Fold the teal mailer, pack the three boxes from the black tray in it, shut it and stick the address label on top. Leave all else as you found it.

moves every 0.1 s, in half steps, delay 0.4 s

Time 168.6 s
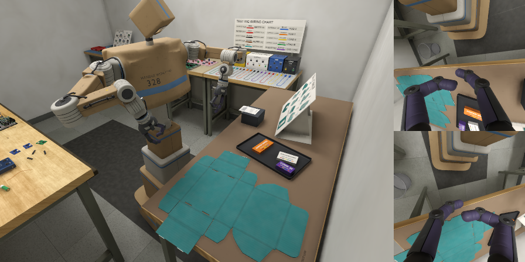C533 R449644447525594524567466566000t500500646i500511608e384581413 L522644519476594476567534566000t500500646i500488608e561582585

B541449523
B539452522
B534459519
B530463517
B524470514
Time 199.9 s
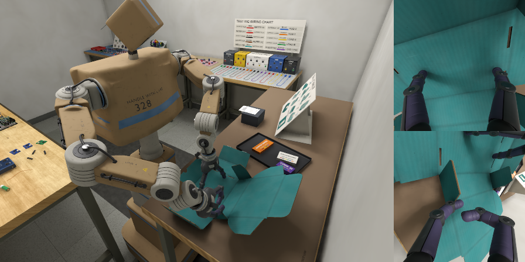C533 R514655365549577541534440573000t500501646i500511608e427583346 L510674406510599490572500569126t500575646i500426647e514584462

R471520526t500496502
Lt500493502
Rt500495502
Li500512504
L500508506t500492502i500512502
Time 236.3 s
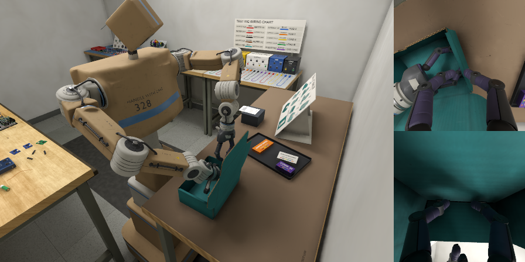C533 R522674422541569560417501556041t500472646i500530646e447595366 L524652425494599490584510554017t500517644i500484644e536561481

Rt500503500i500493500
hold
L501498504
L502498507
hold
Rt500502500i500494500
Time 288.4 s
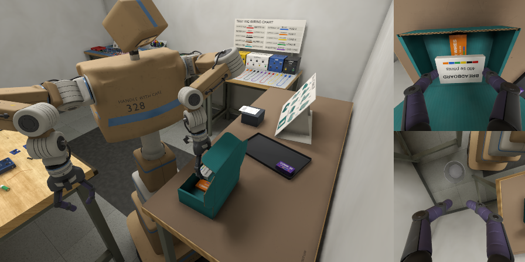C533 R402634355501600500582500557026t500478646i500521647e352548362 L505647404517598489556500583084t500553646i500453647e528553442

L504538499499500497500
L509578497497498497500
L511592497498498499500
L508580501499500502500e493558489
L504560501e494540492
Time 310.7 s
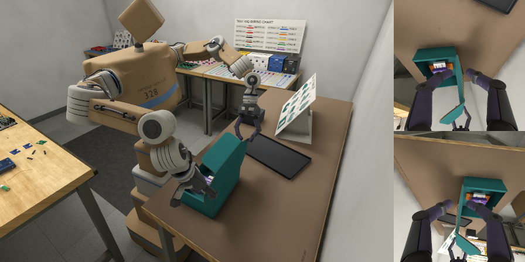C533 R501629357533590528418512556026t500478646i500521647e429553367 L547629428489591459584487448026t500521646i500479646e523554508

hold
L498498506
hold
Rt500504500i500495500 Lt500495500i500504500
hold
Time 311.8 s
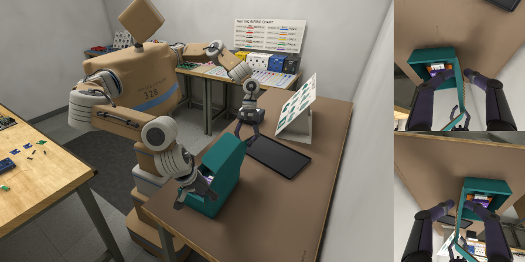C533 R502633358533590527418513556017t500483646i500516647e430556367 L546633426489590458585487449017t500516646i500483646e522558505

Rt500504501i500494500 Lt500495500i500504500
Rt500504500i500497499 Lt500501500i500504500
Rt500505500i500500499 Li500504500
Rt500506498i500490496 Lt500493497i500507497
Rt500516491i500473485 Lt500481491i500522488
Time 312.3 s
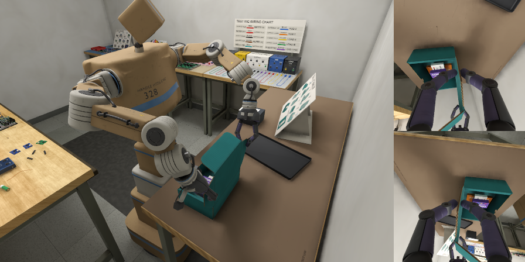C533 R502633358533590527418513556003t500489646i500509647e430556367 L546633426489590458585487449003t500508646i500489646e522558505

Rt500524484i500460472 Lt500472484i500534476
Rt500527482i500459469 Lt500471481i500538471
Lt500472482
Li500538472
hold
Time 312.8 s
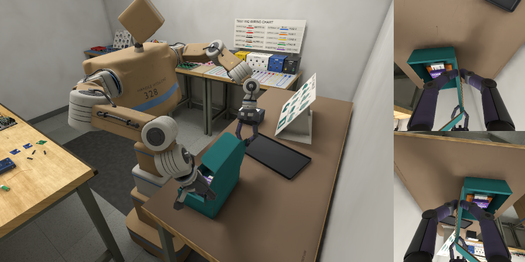C533 R502633358533590527418513556000t500493646i500507646e430556367 L546633426489590458585487449000t500506645i500492646e522558505

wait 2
R494496506502510501500 L493498508501490504500
R488496513507528504500 L484498510499472510500
R484496518513542506500 L477496512498458514500
R483496522515546505500 L475494513500454515500
R483496526516548503500 L474498511497454516500e516496522
R483496528516548501500 L468500507495452515500
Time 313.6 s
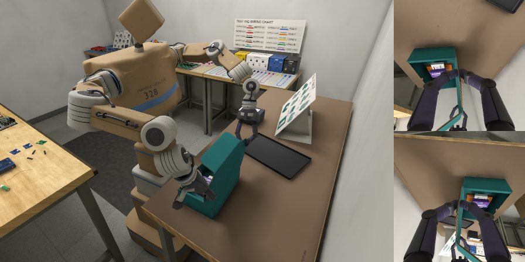C533 R502633359534590527421512560000t500493645i500506646e429556367 L546634426489590458587489453000t500505645i500493645e522558506

R486498531517548499500 L465498504491452514500
R487498534516548497500 L466498502489452513500
R490498537516546495500 L466498500489454515500
R491498535518546495500 L465500497489454515500
R494500534520546496500e470514495 L466500495488454517500
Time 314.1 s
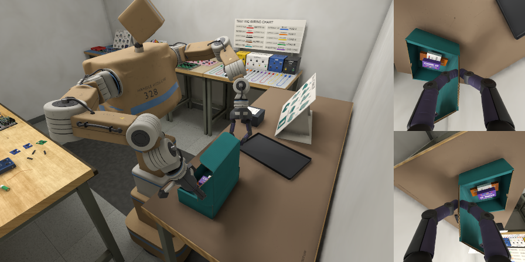C533 R498633363541588522452500588000t500493645i500506646e417560362 L540634428497588453600500492000t500505645i500493645e528555514

R495500536523546495500e475514498 L468502494486454519500
R497502537523546495500e478516497 L469502492486454519500
R497502537523544493500e479514500 L469502490486454519500
R497504535525542493500 L469504490483456520500
R499506535527542494500 L470506488483456522500
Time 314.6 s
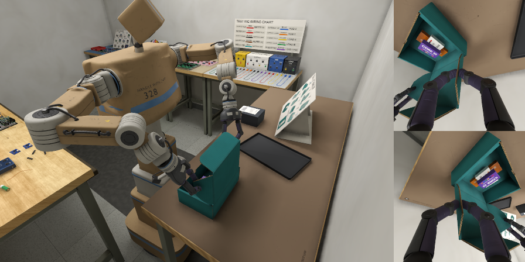C533 R496634370552584516492487599000t500494645i500506646e406565360 L533634428507584446594514532000t500505645i500492646e532559519

R497510535520536490500t500524485i500458468 L471510493481462515500t500475484i500540470
R490516531510524482500 L471514499479476502500
R483522528498512474500 L472520508476488488500
R477528526489504469500 L472526514476496478500e504538508
R476532524483498467500 L474530515476500471500e501538504
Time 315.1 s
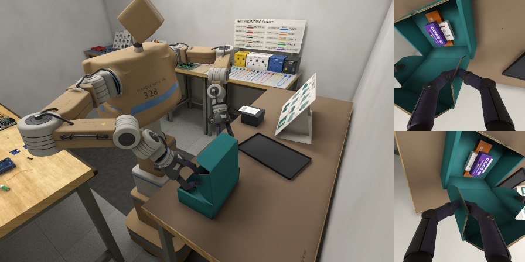C533 R495635377561578510528467590000t500495644i500507647e400568360 L526635425516578440570534562000t500504644i500491646e532565518

R476534522481496467500 L476532516476504469500e499536504
R479536521481496467500 L477532514476504469500e494524492
R480538517481498467500 L479534514477504467500e479504466
R481538513481498469500 L483534514480504471500
R485532508483498476500t500522487i500457466 L490526512484504476500
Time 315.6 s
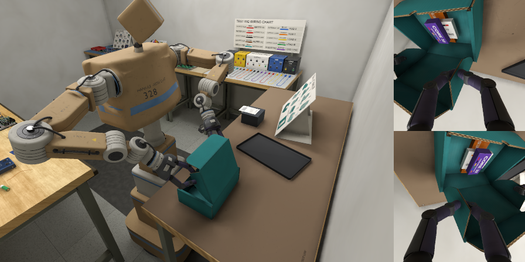C533 R491641382579562500527465590000t500495644i500508647e389576361 L520641426531561427571536561000t500504644i500491647e533574519

R490528505483498480500 L486524504487506481500t500476486i500541469e468530467
R492526506485496483500 L491520503489506482500e489596513
R492532506478494483500 L497528510491506476500e489642543
R490538505472494481500i500456465 L502532515491506468500e474640544
R492530504479496487500 L501522511491504474500e471592524
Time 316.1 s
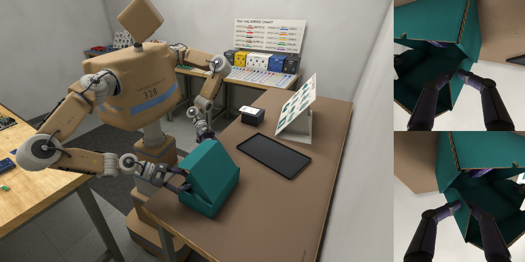C533 R487648384591540494518474595000t500496643i500508647e385587363 L516649429541539418581526553000t500504644i500491647e526576509

L498506506494504486500e484540510
L497496501
Lt500477486i500541468
hold
hold
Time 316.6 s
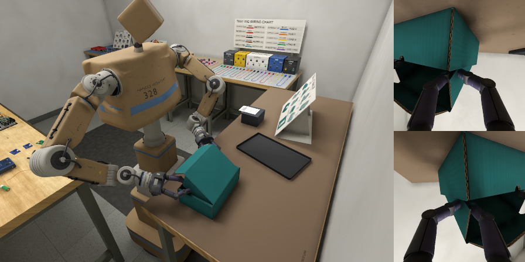C533 R486655384596526491512488599000t500495644i500508647e389598366 L516656431545526415586513549000t500503644i500491647e522602516

Rt500512494i500472483
Rt500501499i500497499
Rt500498500i500502500 Li500542467
Rt500497500i500503500
Rt500492501i500508499
Rt500490502
Rt500489502i500504499
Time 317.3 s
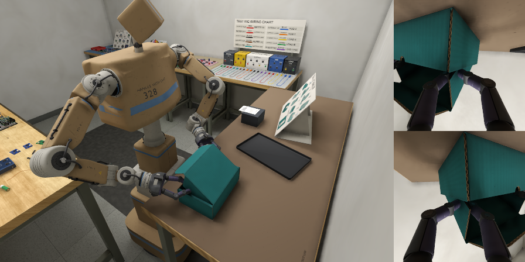C533 R485655384596526491512488599000t500494644i500509648e389598366 L515655431544525414587512548000t500503644i500491647e521604516

hold
R490496505t500500501
R473498512500502500500t500503500
R459496518500504500500t500504500
R453492517 Lt500478487
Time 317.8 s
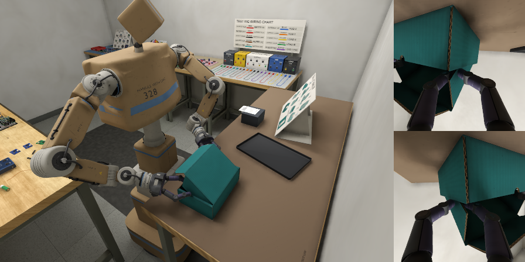C533 R486655385596526491512488599018t500481646i500516647e389598366 L516655431544525414587513548000t500503644i500491647e521603516

R448482511497500501500t500501500
R447468502496490505500
R454456494493478515500
R469448486489462522500
R476444482487452529500 Li500542465
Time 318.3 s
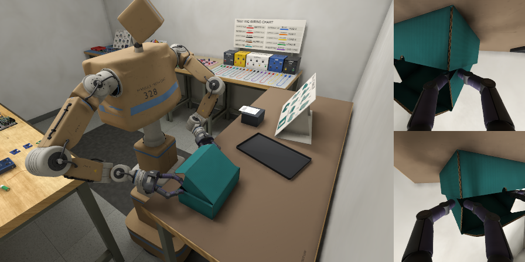C533 R476654387596527490514489598015t500484646i500516646e383597367 L515655431544525414587513548000t500503644i500491647e521603516

R478444478485448533500
R478446478485450533500
R482446478485450533500
R495448482488446532500
R521456498494444525500
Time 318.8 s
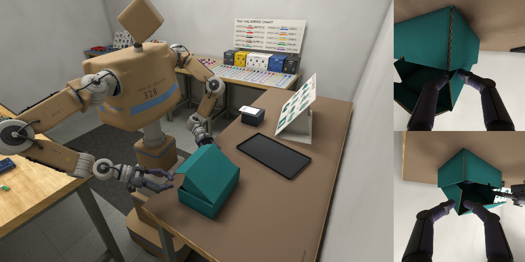C533 R468644385590543512488497599015t500484646i500516646e368576367 L515655431544525414587513548000t500504644i500491647e521603516

R551464516502446515500
R579474535509450505500
R591484545513454500500e644524464
R597488552514454496500e656520476 Lt500479488
R579490542509462497500
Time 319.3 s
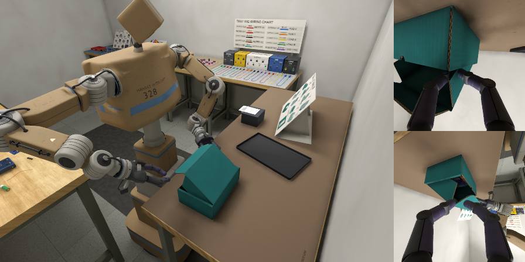C533 R467633383564564543445498584015t500484646i500516646e367570368 L515655431544525414587513548000t500504644i500491647e521603516

R540494525507480498500
hold
R497496503
hold
hold
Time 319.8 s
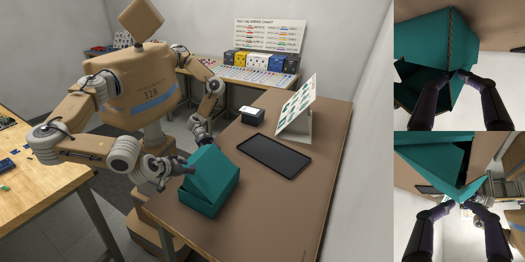C533 R488630393542557570418491556015t500484646i500516646e404576360 L516655431544525414587513548000t500503644i500491647e521603515

R500510506499500502500t500491500i500508500
R501522509501500503500t500479500i500520500
R503528509501500503500t500473500i500528500
R505526512501500503500
R503526511501498504500 Lt500479489i500543464
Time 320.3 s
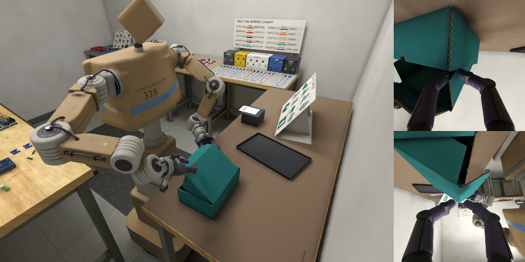C533 R488630393542557570418491556015t500484646i500516646e404576360 L515655431544525414587513548000t500504644i500491647e521603516

R503526511503498505500
R502514507
Rt500499500
hold
L499498502
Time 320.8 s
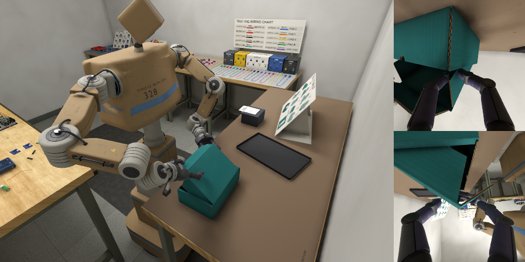C533 R489638395539557572418487555072t500455646i500544647e408580361 L515655431544525414587513548000t500504645i500491647e521603516

R499498504
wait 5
R501496503 Lt500489495i500526485
Lt500501500i500501500
Lt500502500i500498500
Lt500504500i500497499
Lt500509501i500494499
Lt500511501
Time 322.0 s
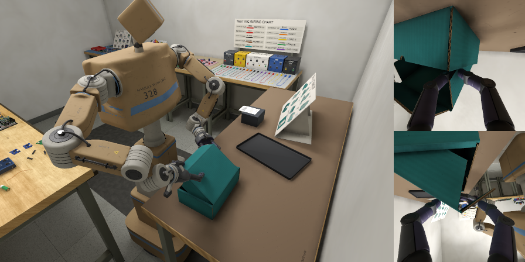C533 R490639396539557572418487555073t500455646i500545646e409580361 L515655431544525414587513548000t500504645i500491647e521603516

Li500497500
Lt500503500i500501500
L491498510i500501500
L478498518e492516504
L466496529500502500500e488526511
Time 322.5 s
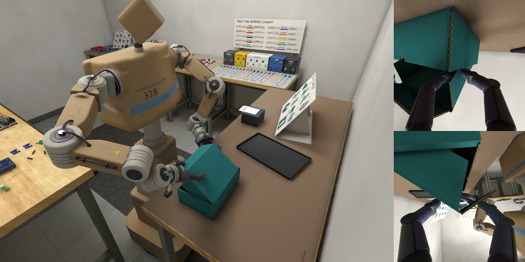C533 R490639395539557572418487555074t500454646i500545646e409580361 L516655430544525414587513548013t500513646i500484647e521603516

L465488537e491530516
L472482548499502502500e502534540
R499498504 L486478558500504506500e518536571
L503470570503506511500e542514599
L520466577504512520500e565478619
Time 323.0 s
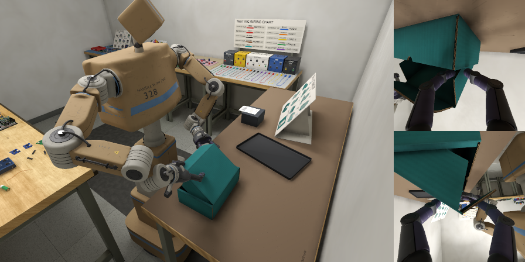C533 R490639395539557572418487555074t500454646i500545646e409580361 L512655433543526414587513548016t500517646i500484647e520606516

L530464583504516526500e578440638
Rt500501499 L534464586506518529500e573414649
L525470569505514523500e548420622
L509486537503508511500e521454561
L500496513
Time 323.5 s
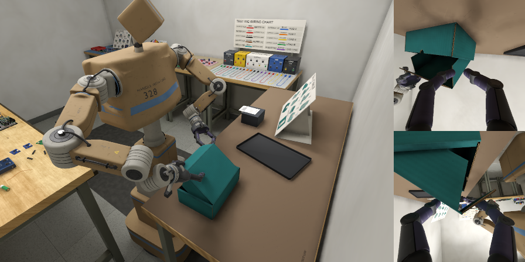C533 R490639396539557572418487555074t500454646i500545646e409580361 L511649450535533412588521543016t500517646i500484647e531607543

hold
Rt500500501
hold
hold
hold
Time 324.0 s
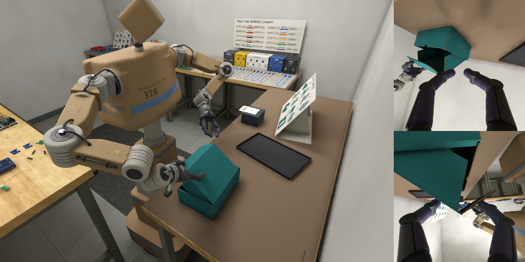C533 R490639396539557572418487555074t500454645i500545646e409580361 L515645461523539411588531537016t500517646i500484647e537597558

L497496501
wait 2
L499498502
R499498504499500497500t500506500i500494500 L501498509499500504500t500505500i500495500
R496506505492500487500t500503500i500495500 L513500538496496513500e496494558
R496512505483498476500t500505500i500491500 L526500569494492525500e486490611
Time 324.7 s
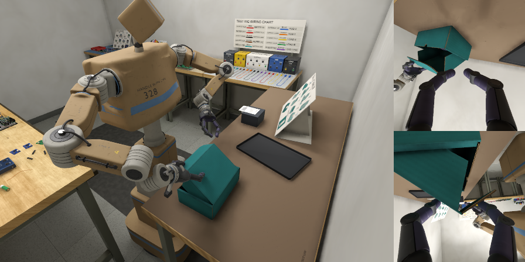C533 R490639395539557572418487555074t500454646i500545646e409580361 L515645461523539411588531537016t500517646i500484647e537597558

R496516507478498470500 L534502591492490531500i500498500e473482638
R498516506479498468500t500507499i500491499 L536502593492492533500e462472635
R501516503479500466500t500508499i500492499 L538502592491492535500e455464624
R504516499479500466500t500508499i500493499 L539502590491492535500
R502518501479500466500t500507500i500492500 L537502589492492533500
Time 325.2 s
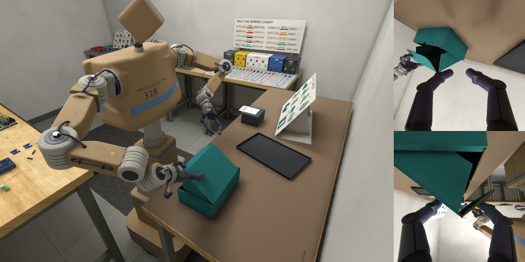C533 R490641396545558568417500555066t500458646i500540647e405581361 L519645469522540411582542539025t500521646i500480647e536596569

R497522501479500466500t500506500i500492500 L539502590492490533500
R492528504480502471500t500506499i500490499 L536502587492490533500
R490534505484502476500t500507499i500488498 L537502587492492533500
R490524505497502495500t500508499i500488498 L537502589492492533500
R492510504510500516500t500509499i500487498 L536502587492492531500
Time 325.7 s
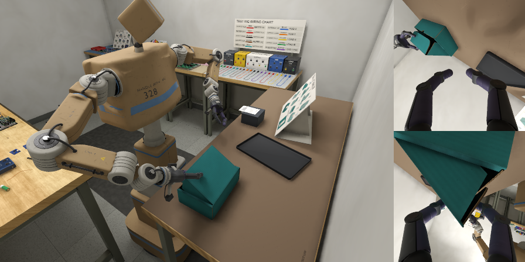C533 R490646396561554558421534551050t500466645i500533646e396584361 L528646492517539410563567541026t500521646i500479647e525587599

R495500503518500529500t500507499i500491499 L537502587492490533500
R495498503521500534500t500505499i500496499 L536500587492490533500
R495498503523500534500t500503500i500499500 L535500589492492533500
R495498503523500534500t500502500i500500499 L535500589492492531500
R497502503522500536500t500502500i500498500 L537502587492490531500
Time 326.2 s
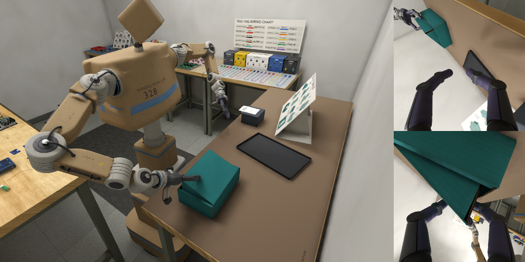C533 R489651397564553556423540550041t500469646i500527646e392586362 L538647515514537408537584540026t500521646i500479647e513578612

R495506503521500534500t500503500 L536502587492490533500
R495512503517500526500 L536502587492490533500
R494518505511500518500t500503500i500499500 L536502587492490533500
R494518505t500499500i500504500 L530500572492492527500
R494516505t500497500i500506501 L525500560493494523500
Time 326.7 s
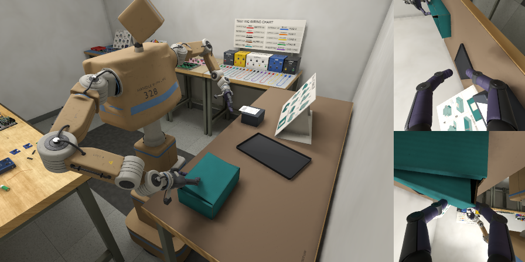C533 R488651397548558566417506555044t500468646i500529646e401586361 L548648537511535407508593535026t500521646i500479647e508575617

R496512501499500497500t500496500 L520498548494496519500
R496508501i500503500 L512498529496496513500
R498502499500500500500 L499498508
Rt500497500
hold
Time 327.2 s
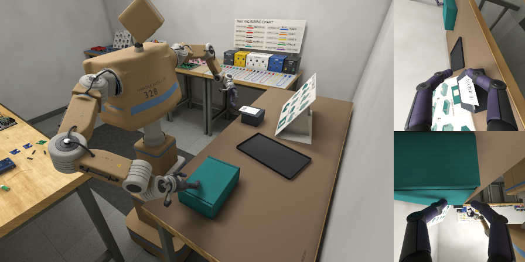C533 R487656398543558570417495555048t500467646i500532647e407588362 L557649558508532405480593529026t500521646i500479647e512584612

R498498499500500500500 L498496499500500500500
hold
Rt500497501
hold
hold
R495492496 L505496512499498504500
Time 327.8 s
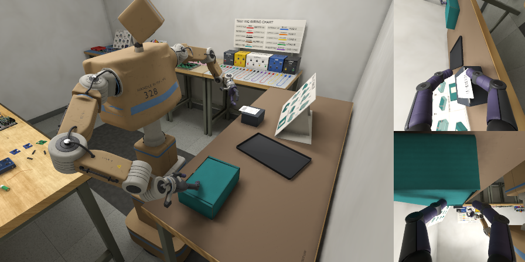C533 R487656398543558570417495555050t500467646i500533647e407588362 L558649560509531405477593528026t500521646i500479647e512586611

R494484494 L511496524497498510500
R492478491t500500499 L512498535498496514500
R492478493502498501500t500502500 L513500540497494516500
R490472491t500502500 L509496532496496511500
R489462488 L503496518
R489462488 L501494504498498499500
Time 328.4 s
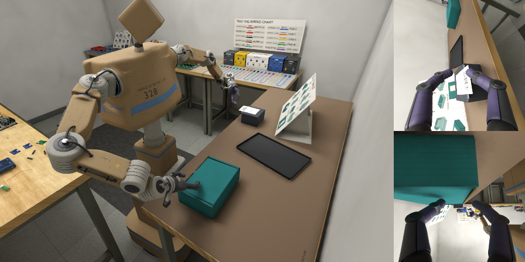C533 R486654397543558570417495555053t500464646i500534647e406587362 L560649563508530405473592527026t500521646i500479647e512591610

hold
hold
hold
hold
hold
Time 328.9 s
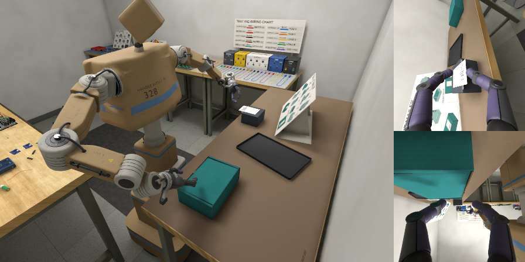C533 R484647395542557570416495555051t500466646i500534647e404583361 L561649569509529405466591525026t500521646i500479647e508599609

R497498497 L497494497
hold
R497498497 L497494497
hold
hold
hold
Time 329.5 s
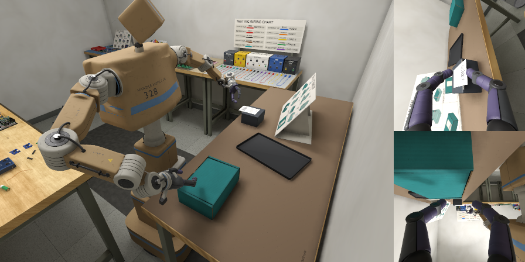C533 R484647394542557570416495554051t500466646i500534647e404583361 L561649568509529405466591525026t500521646i500479647e508599610

L508526482
L515552465e518552455
L520548456500502500500
L523528461
L523512467
L522506471
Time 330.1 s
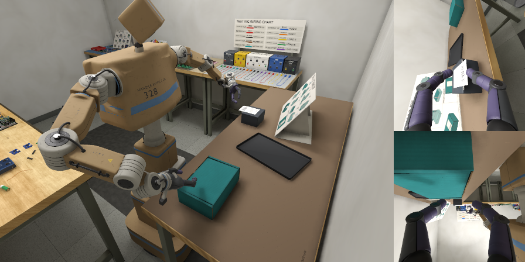C533 R484647394542557570416495554051t500466646i500534647e404583361 L562650567509529405466591525026t500521646i500479647e508600609

L512502483
hold
hold
hold
L498496499
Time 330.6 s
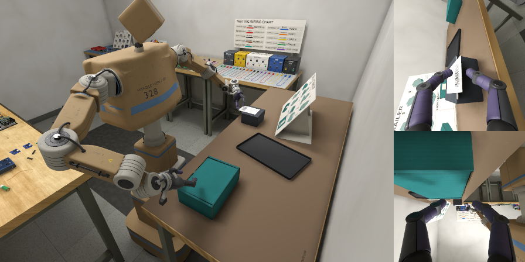C533 R484647394542557570416495554051t500466646i500534647e404583361 L568658557508529405466591525026t500521646i500479647e513608599

R501496498t500506500i500494500 Lt500496501i500505500
R513492485494500498500t500512500i500488500
R528486471490502497500t500512500i500488500 Lt500495500i500505500
R536482465488502498500t500513500i500488500 Lt500494500i500505500
R539482464488502498500t500504499i500495499 Lt500494500i500505500
R537482463488500498500t500513495i500481493 Lt500494500i500505500
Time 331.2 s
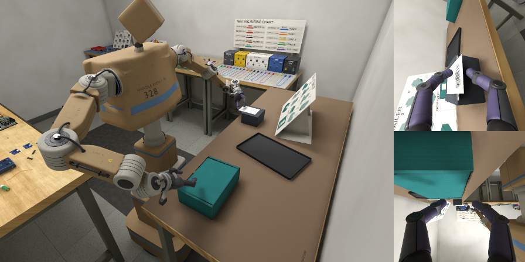C533 R485647394542557570416495554044t500469646i500531647e404583361 L569659556508529405466591525022t500519646i500481647e514608598

R537482463489500496500t500504499i500495499 Lt500494500i500506500
R537482463487502496500t500511496i500484494 Lt500494500i500506500
R534484467488502498500t500495502i500506503 Lt500495500i500506500
R521488479492502498500t500504499i500494498 Lt500494497i500509496
R506494494496500499500t500494503i500508504 Lt500484491i500525486
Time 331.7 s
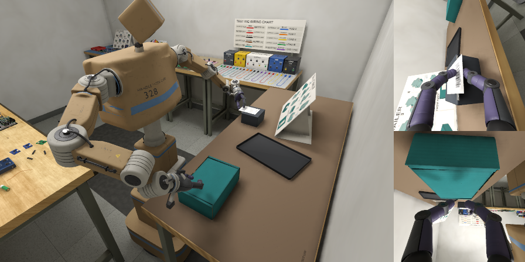C533 R493643385544563564417501555014t500484645i500515645e412580361 L569659556508529405466591525007t500511646i500488647e514608598

Lt500474483i500537473
L496496501t500472481i500540470
R497498501 L489486507i500540470
L483470514502500501500
L476444516t500474483
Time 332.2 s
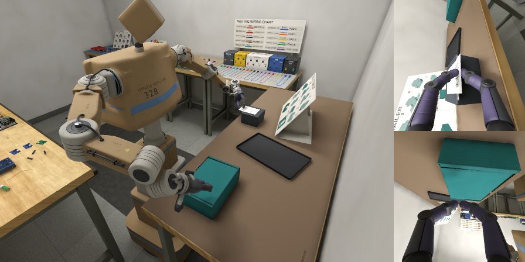C533 R501641378545567559417507556002t500489644i500508644e419577362 L569659556508529405466591525000t500506646i500492647e514608598

L475422513t500476484e510418543
L478424504498502499500e514408534
L481446494e511418524
L484466484t500477486i500538473
L486476485500498500500t500482490i500531480
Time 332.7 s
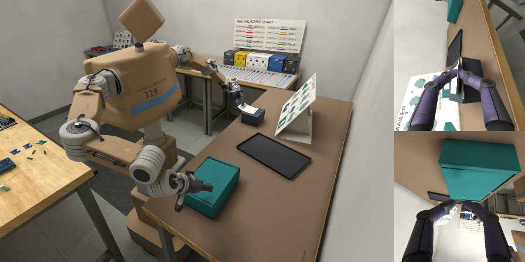C533 R501641379545567559417507555013t500484646i500514647e419577362 L567653558508530405466591526000t500503644i500493646e513602603

L491478489504496501500t500488494i500524487e483438528
L487480488502498501500t500490495i500520489e453446542
L479478481t500487493i500525486e436470545
L468480454499504502500t500483491i500529483e446490531
L461488423t500481489i500532479e476496517
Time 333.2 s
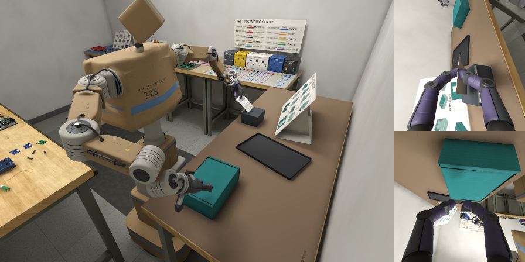C533 R501641378545567559417507555013t500484646i500514647e419577362 L563641557509529405466591525000t500504644i500493646e516582610

L458494401t500478487i500536475e497494503
L457498396504500501500t500476484i500539471e512494495
L458496394t500475483i500540469e522496490
L459496397
L459496397502498501500t500475484
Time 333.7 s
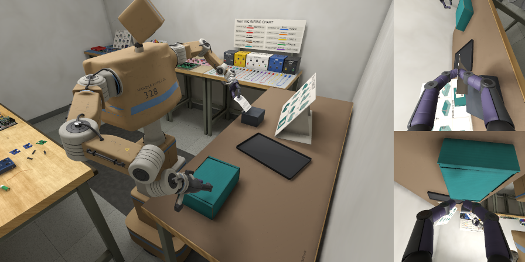C533 R500641379545567559417507555013t500484646i500514647e420577362 L556637545508529405465591524000t500504645i500493646e504575619

L458494394
L458496394e550514461
L460496395499498502500e551524457
L459496397e557526447
R497496501 L457494396e560528435
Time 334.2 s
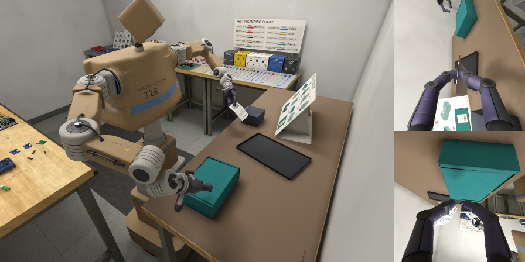C533 R501641378545567559417507555013t500484646i500514647e420577362 L547637520509530405465590526000t500503644i500493646e509574616

L459496397
L457498396502500501500
L459498397
L459498399500498500500
L457498396499498502500e540536393
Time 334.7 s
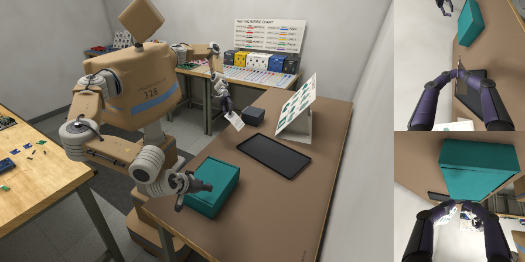C533 R501641378545567559417507555013t500484646i500514647e419577362 L537636494509531405464590526000t500503644i500493646e523579604

L457498396e533532389
L459498397502498501500e523530386
L459502399502498501500e513530387
L460500399e504524386
L459498399e496520386
